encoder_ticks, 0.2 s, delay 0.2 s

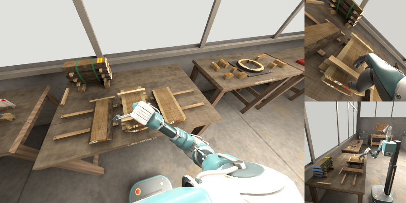R joints 23 18 -40 128 3 -103 42, 455 -25 134, 4 0 -100, 100 4 4, 51, tips 15 14 125, 24 80 125, 6 80 126, -10 40 62, -22 40 56. Torso joints 731. Base. Head -15 50. Camera 127 -22 648, 62 -17 -77, -26 -97 0
2305,2252,1597,3504,2084,877,2524,51,15,14,125,24,80,125,6,80,126,-10,40,62,-22,40,56,731,0,0,2048,1877,2616

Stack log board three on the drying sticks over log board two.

2334,2241,1612,3523,2103,833,2512,85,15,-4,125,24,97,125,6,97,126,-10,40,65,-21,40,58,731,0,0,2048,1878,2617
